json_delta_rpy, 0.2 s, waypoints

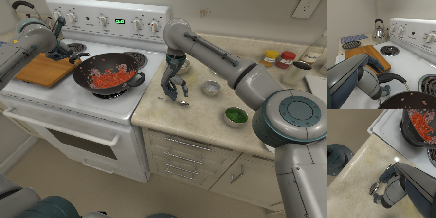R 549 72 50, -6 -58 -81, 9 81 -58, 40, tips 15 20 122, 21 75 123, 4 75 123, -12 75 120, -27 77 107. L 613 578 114, 56 -14 -81, -25 -97 0, 45, tips 15 -18 122, 24 -77 123, 6 -77 123, -9 -32 78, -18 -33 70. Camera 126 21 445, 64 17 -75, 26 -96 0

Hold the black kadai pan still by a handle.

{"right": {"position": {"x": -0.9, "y": -0.7, "z": -10.7}, "rotation": {"roll": 0.1, "pitch": -0.1, "yaw": 0.0}, "thumb": {"thumb_x": 0.1, "thumb_y": 0.4, "thumb_z": -0.3}, "index": {"index_x": 0.0, "index_y": 0.2, "index_z": 0.0}, "middle": {"middle_x": 0.0, "middle_y": -0.4, "middle_z": 0.2}, "ring": {"ring_x": 0.0, "ring_y": -0.1, "ring_z": 0.0}, "little": {"little_x": 0.0, "little_y": -0.1, "little_z": 0.2}}, "left": {"position": {"x": 6.7, "y": -1.8, "z": -8.7}, "rotation": {"roll": 0.0, "pitch": -0.1, "yaw": 0.0}, "grip": 0.49, "thumb": {"thumb_x": -0.3, "thumb_y": 0.3, "thumb_z": -0.4}, "index": {"index_x": -0.6, "index_y": 0.2, "index_z": -0.2}, "middle": {"middle_x": -0.2, "middle_y": -0.6, "middle_z": -0.8}, "ring": {"ring_x": -0.1, "ring_y": 0.1, "ring_z": -0.3}, "little": {"little_x": 0.0, "little_y": -0.3, "little_z": 0.7}}}
